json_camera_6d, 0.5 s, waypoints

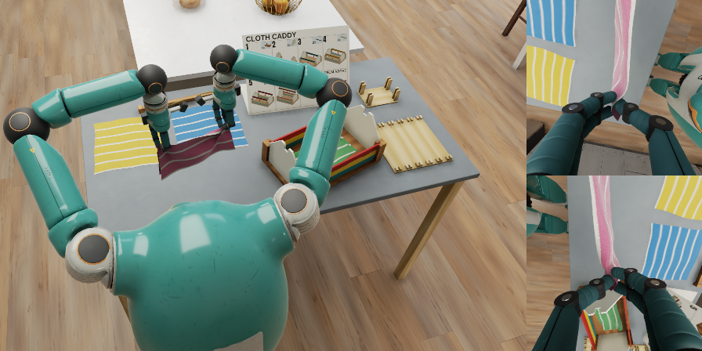R -113 -152 1338, -6 61 79, -46 -72 52, 0, tips 0 -9 145, 12 4 146, -12 5 146. L -281 -86 1274, -6 61 79, 46 72 -52, 0, tips 0 8 145, 12 -5 147, -12 -7 146. Base. Camera 2090, 5 -64 -77
{"right": {"position": [-0.113, -0.152, 1.338], "rotation": [-0.885, 0.335, -0.322, -0.461, -0.721, 0.518], "gripper": 0.000, "thumb": [0.000, -0.009, 0.145], "index": [0.012, 0.004, 0.146], "middle": [-0.012, 0.005, 0.146]}, "left": {"position": [-0.281, -0.086, 1.274], "rotation": [0.888, -0.327, 0.325, 0.456, 0.720, -0.523], "gripper": 0.000, "thumb": [0.000, 0.008, 0.145], "index": [0.012, -0.005, 0.147], "middle": [-0.012, -0.007, 0.146]}, "base": [0.000, 0.000, 0.000]}

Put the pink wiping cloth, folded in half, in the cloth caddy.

{"right": {"position": [-0.001, -0.197, 1.332], "rotation": [-0.823, 0.417, -0.386, -0.564, -0.675, 0.475], "gripper": 0.000, "thumb": [0.000, 0.011, 0.133], "index": [0.012, -0.014, 0.137], "middle": [-0.012, -0.010, 0.138]}, "left": {"position": [-0.159, -0.112, 1.257], "rotation": [0.831, -0.406, 0.379, 0.553, 0.678, -0.485], "gripper": 0.000, "thumb": [0.000, -0.013, 0.133], "index": [0.012, 0.014, 0.137], "middle": [-0.012, 0.010, 0.138]}, "base": [0.000, 0.000, 0.000]}
